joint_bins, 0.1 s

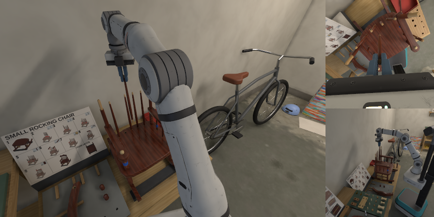R joints -18 30 59 0 92 25, 628 184 588, -1 -1 -100, -12 -99 1, 7. Torso joints 485. Base. Camera 7 133 907, 75 -16 -64, -20 -98 0

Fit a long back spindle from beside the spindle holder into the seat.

125 133 129 128 122 131 0 128 128 128 128
